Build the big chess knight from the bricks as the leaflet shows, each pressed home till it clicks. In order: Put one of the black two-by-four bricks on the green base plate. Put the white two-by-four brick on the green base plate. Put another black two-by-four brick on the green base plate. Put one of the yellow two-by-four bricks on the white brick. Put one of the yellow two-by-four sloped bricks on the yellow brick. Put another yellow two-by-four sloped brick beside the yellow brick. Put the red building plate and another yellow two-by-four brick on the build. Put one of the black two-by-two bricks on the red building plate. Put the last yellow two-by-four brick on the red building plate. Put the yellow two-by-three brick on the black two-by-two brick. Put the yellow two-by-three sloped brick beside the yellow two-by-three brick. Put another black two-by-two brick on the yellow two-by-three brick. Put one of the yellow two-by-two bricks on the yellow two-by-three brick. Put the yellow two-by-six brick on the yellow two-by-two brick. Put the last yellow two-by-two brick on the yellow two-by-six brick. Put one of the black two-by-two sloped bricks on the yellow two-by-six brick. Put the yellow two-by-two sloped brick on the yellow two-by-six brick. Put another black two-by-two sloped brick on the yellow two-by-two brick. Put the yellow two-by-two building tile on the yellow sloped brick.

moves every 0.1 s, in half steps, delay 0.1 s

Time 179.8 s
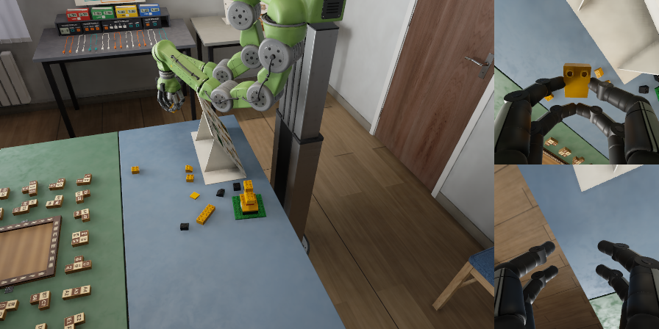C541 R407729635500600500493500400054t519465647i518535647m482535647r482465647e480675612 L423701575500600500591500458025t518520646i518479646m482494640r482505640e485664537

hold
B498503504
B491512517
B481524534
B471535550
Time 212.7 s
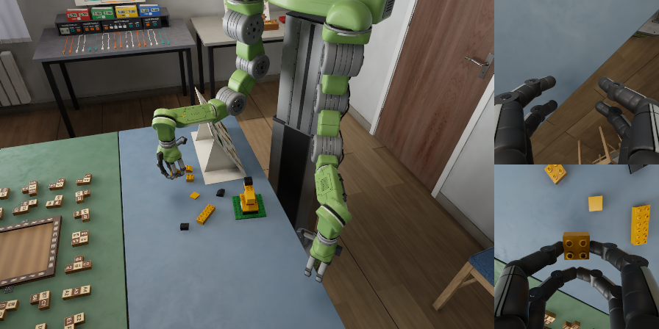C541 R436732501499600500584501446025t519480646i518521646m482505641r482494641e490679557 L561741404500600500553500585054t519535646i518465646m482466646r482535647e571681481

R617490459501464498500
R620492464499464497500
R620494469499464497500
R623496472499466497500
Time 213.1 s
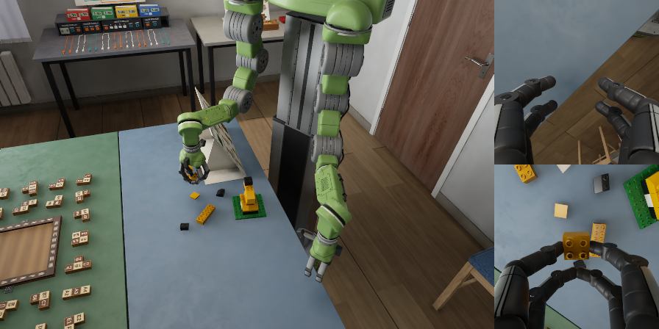C541 R460730492499600500595501468025t519480646i518521646m482505641r482494641e496679561 L561741404500600500553500585054t519535646i518465646m482466646r482535647e571681481

R622498476499466497500
R625502481501466498500
R623504484501466498500
R620506489499466497500
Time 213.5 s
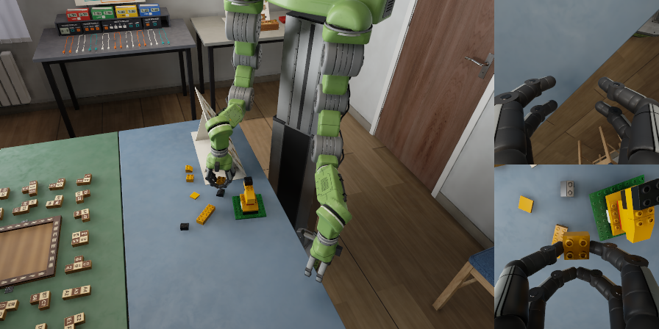C541 R485730487498600500600502492025t519480646i518521646m482505641r482494641e498680562 L561741404500600500553500585054t519535646i518465646m482466646r482535647e571681481

R614510494499470497500e505498497
R596516498501474498500
R568522499501482498500
R540518501499490497500
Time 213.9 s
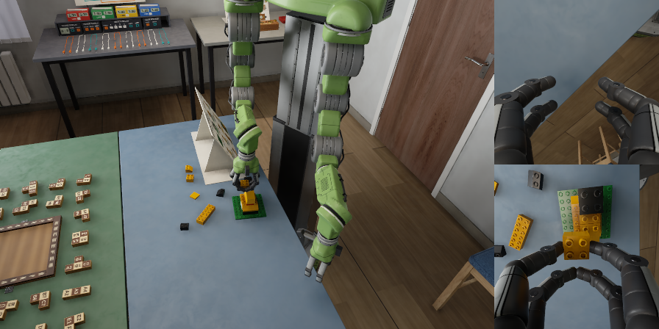C541 R506733485498600500599502512025t519480646i518521646m482505641r482494641e499680561 L561741404500600500553500585054t519535646i518465646m482466646r482535647e571681481

R516510501
R504502501499498497500
hold
hold
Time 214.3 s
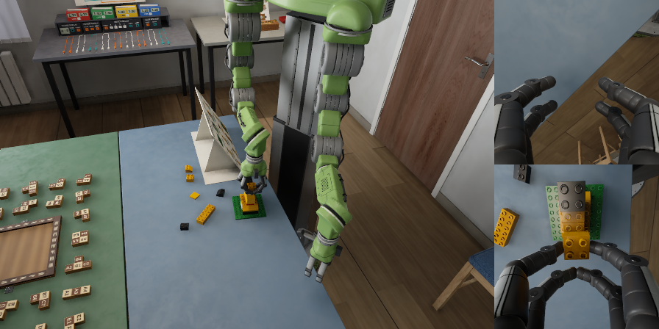C541 R510735485499600500599501515025t519480646i518521646m482505641r482494641e500681561 L561741404500600500553500585054t519535646i518465646m482466646r482535647e571681481

R501498504
R500500506
R496502518
R490506528
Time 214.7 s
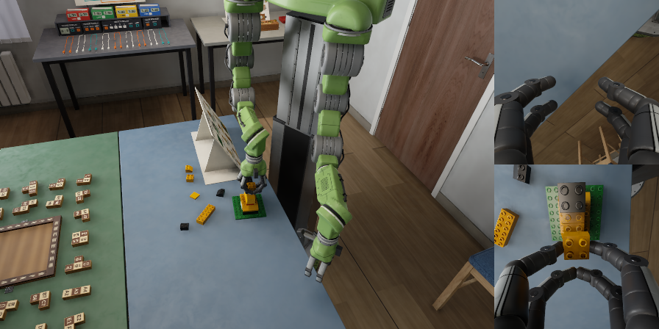C541 R510735486499600500599501515025t519480646i518521646m482505641r482494641e499681563 L561741404500600500553500585054t519535646i518465646m482466646r482535647e571681481

R490510530
R494512525
R497510516
R500510506
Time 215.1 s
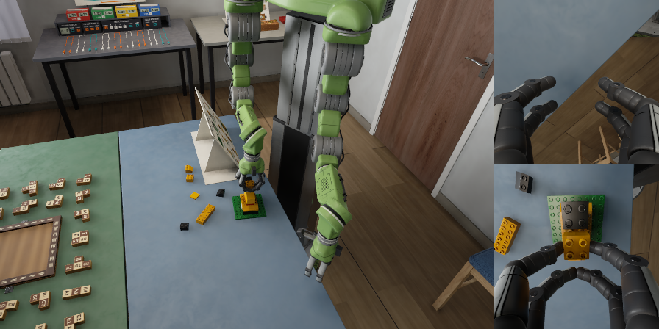C541 R508737491500600500599501515025t519480646i518521646m482505641r482494641e499681567 L561741405500600500553500585054t519535646i518465646m482466646r482535647e571681481

R501510503
R501508503
hold
hold
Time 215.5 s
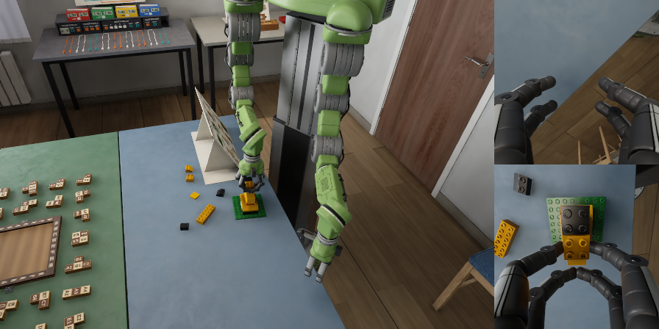C541 R508739491499600500599501515025t519480646i518521646m482505641r482494641e499682568 L561741404500600500553500585054t519535646i518465646m482466646r482535647e571681481

R499508504
R499514504
R500518506500502500500
R500522506
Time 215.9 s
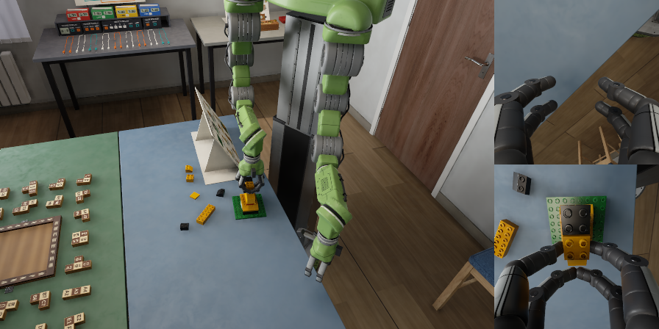C541 R508740491499600500599501515025t519480646i518521646m482505641r482494641e499682568 L561741405500600500553500585054t519535646i518465646m482466646r482535647e571681481

R500520506
hold
hold
R498506506t500520492i500472488m500486492r500514492
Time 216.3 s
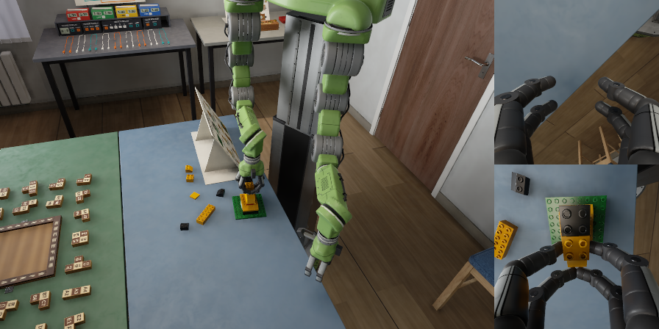C541 R508740491499600500599501514025t519480646i518520645m482505641r482494641e499682567 L561741405500600500553500585054t519535646i518465646m482466646r482535647e571681481

R499498504t500507498i500490498m500495498r500505498
R499498504t500499500i500500501m500501500r500499500
R501498504t500499500i500501500m500501500r500499500
Rt500498500m500502500r500499500
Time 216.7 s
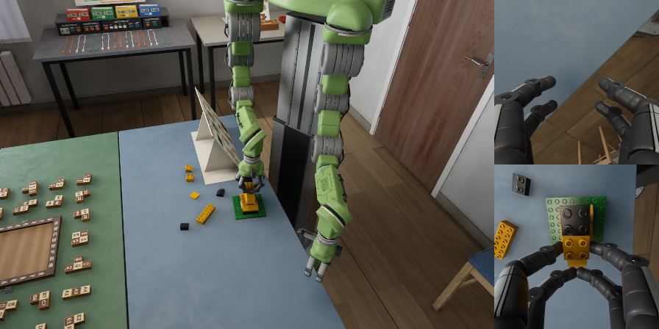C541 R508740491499600500599500514028t519478646i518522647m482506642r482493642e499682568 L561741404500600500553500585054t519535646i518465646m482466646r482535647e571682481

Rt500498500i500501499m500502500r500498500
Rt500495499i500505499m500508501r500492501
Rt500489500i500513500m500520503r500480503
R499500502t500488500i500513500m500523504r500477504
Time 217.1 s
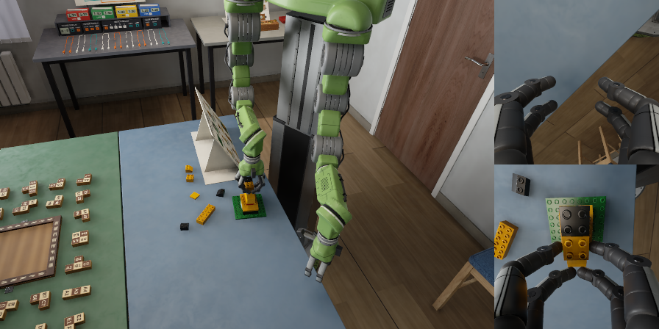C541 R508740491499600500599501514035t519474646i518525646m482511642r482489642e499682568 L561741404500600500553500585054t519535646i518465646m482466646r482535647e571681481

R497500503t500493501i500508501m500520504r500481504
Rm500512502r500489502
hold
Rr500497500
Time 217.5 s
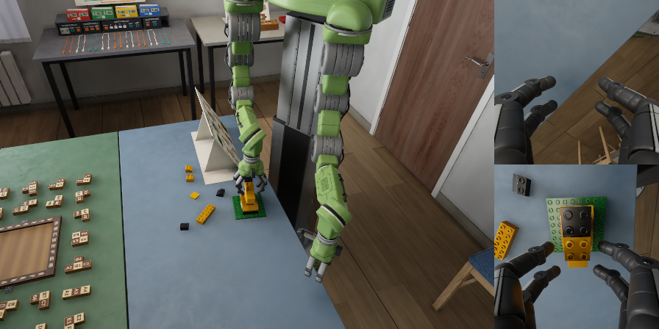C541 R508740491500600500599500514054t519465647i518535647m482533647r482467647e499682568 L561741404500600500553500585054t519535646i518465646m482466646r482535647e571681481

hold
R501488503m500501500 L489496509500504500500t500503500i500497500m500496500r500503500
R501468503 L468498521500512500500
R491446501500502500500 L437504536500524500500i500497500r500503500
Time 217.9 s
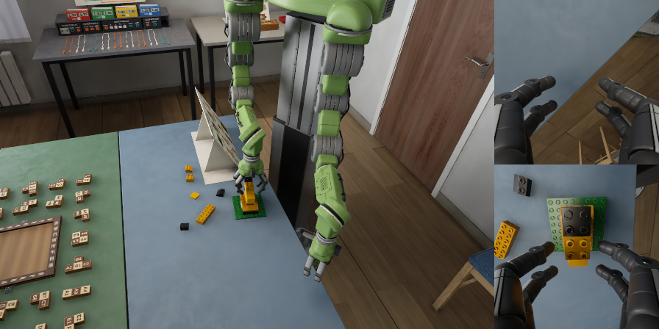C541 R508737491499600500599501514054t519465647i518535647m482534646r482465647e499681568 L559741406500600500556500583057t519537646i518464646m482463646r482536646e570682482

R473428499500508500500 L409510552500534500500
R444426498500518500500 L394512564500540500500
R413434494500528500500 L391512567499542502500
R392446495500534500500 L392514569499542502500
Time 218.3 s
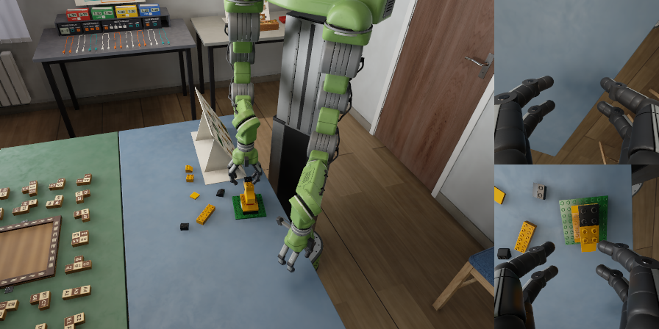C541 R497723490500600499600500503054t519465647i518535647m482535646r482465647e499677566 L538744417501600500576500565059t519538646i518462646m482462646r482538646e568683489

R381454496502538501500 L396514573499542502500
R377458501502540501500 L397516575502542501500
R377460503501542503500 L398516578501542503500
R377464509501542503500 L400514578501542503500
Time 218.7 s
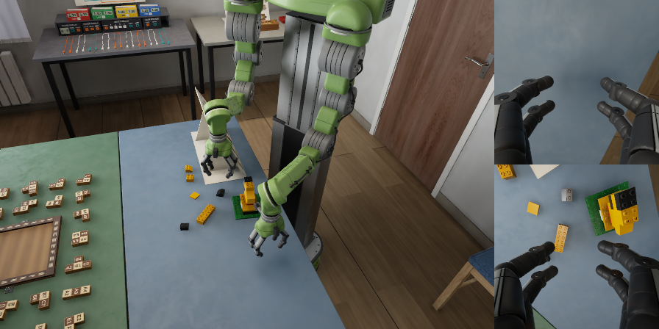C541 R472714490501600500597499475054t519465647i518535647m482535646r482465647e497673560 L517747432501600500592499539059t519538646i518462646m482462646r482538646e566684492

R377464514501542503500 L403514581501544503500
R377466520499542502500e466466470 L404516584501544503500
R378466524499542502500e461464472 L406516586501542503500
R379468529501544503500e455466472 L409516590502542501500
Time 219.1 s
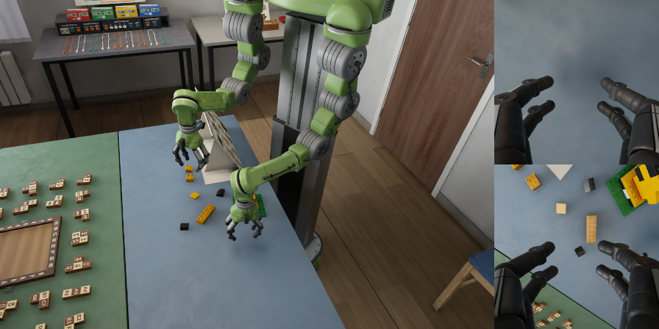C541 R447707493501600500585499448054t519465647i518535647m482535646r482465647e490667554 L497750450501600500600499509059t519538646i518462646m482462646r482538646e561684493

R379468533501544503500e450466473 L409514590501542503500
R380468538499544502500e446468478 L412516593501542503500
R382470543499544502500 L416518594501542503500
R385470548501544503500 L420518593501540503500
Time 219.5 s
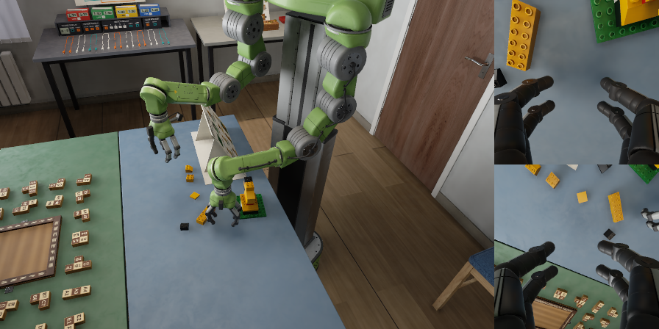C541 R422701501501600499565499424054t519465647i518535647m482535646r482465647e479660549 L479754468501600500598499479059t519538646i518462646m482462646r482538646e551684494

R385472552501542503500 L426516589501538503500
R388472557501542503500 L439516576502532501500
R390474562499542502500 L458516557502524501500
R394474566499542502500 L476512534501514503500
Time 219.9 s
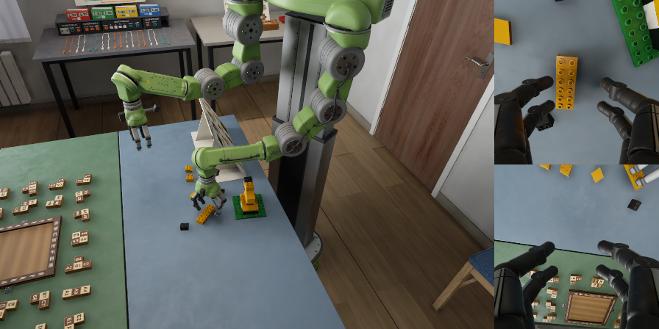C541 R399696512501600500539499408054t519465647i518535647m482535646r482465647e464655547 L466758484501600499590499457059t519538646i518462646m482462646r482538646e540681496

R397476569501542503500 L491504514501506503500
R403476569501540503500
R411478569501538503500
R427484560501532503500
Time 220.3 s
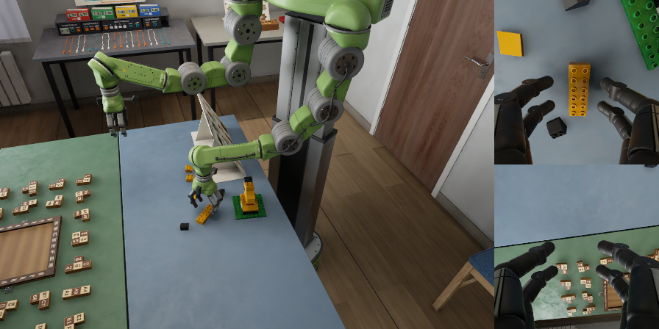C541 R378691526501600500512500401054t519465647i518535647m482535646r482465647e448650549 L464759486501600500589500455059t519538646i518462646m482462646r482538646e539681496

R446490547499524502500
R466496531499516502500
R487498515 L504498501
hold
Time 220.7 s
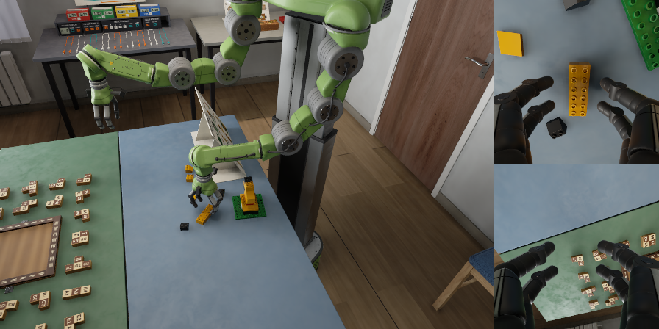C541 R370691533501600499500499400054t519465647i518535647m482535646r482465647e442648552 L464759486500600500589500455059t519538646i518462646m482462646r482538646e540681496

hold
hold
hold
R504498501 L502500501
R504498499 L503502499
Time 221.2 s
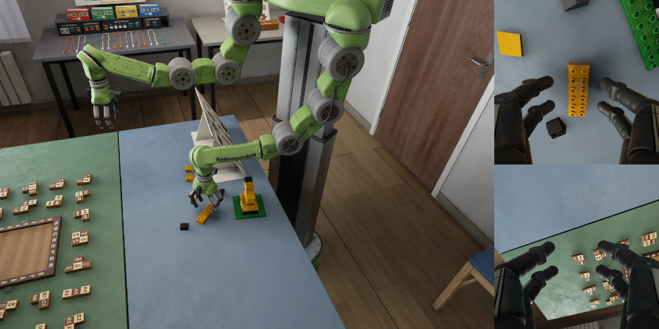C541 R370690533500600500500500400054t519465647i518535647m482535646r482465647e442649552 L464759486500600500589500455059t519538646i518462646m482462646r482538646e540681496

hold
hold
hold
L506518500t500495500i500505500m500506500r500494500
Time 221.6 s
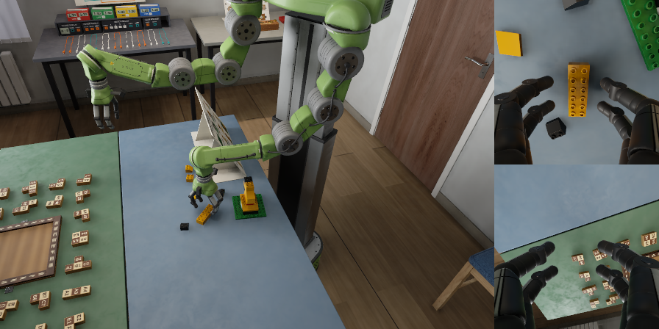C541 R370690533500600500500500400054t519465647i518535647m482535646r482465647e442649552 L464759486500600500589500455059t519538646i518462646m482462646r482538646e540681496

L509534499t500489500i500511500m500511500r500489500
L508538501t500488500i500512500m500512500r500488500
L504528499499500502500t500488500i500512500m500512500r500488500
L502516501t500498499i500504499m500504499r500496499
